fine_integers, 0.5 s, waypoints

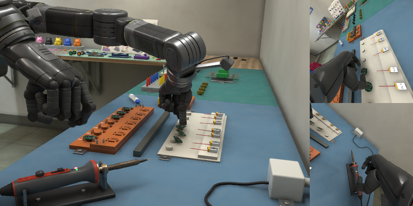R 467 -257 892, 0 0 -100, 100 0 0, 15, tips 17 26 107, 18 68 108, 6 43 74, -10 40 66, -22 39 60. L 604 113 802, 0 0 -100, 30 -95 0, 18, tips 17 -24 106, 17 -70 107, 7 -43 74, -10 -40 66, -21 -39 59. Base. Camera 726 -719 1066, -22 94 -25, 97 23 3
46707,-25747,89165,22199,22191,11,1474,1735,2600,10672,1756,6809,10834,637,4340,7402,-1007,4047,6573,-2153,3900,5967,60364,11306,80202,-31017,-4834,-32,1788,1669,-2372,10598,1702,-6974,10737,655,-4348,7376,-954,-4015,6582,-2090,-3914,5927,0,0,0

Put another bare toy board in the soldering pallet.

46698,-25742,89182,22194,22190,6,1496,1733,2609,10671,1758,6815,10830,638,4342,7413,-1009,4046,6585,-2090,3905,5917,60427,11305,79300,-30868,-5709,-26,1774,1663,-2367,10597,1658,-6943,10720,656,-4349,7387,-959,-4025,6539,-2064,-3913,5928,-5,8,3
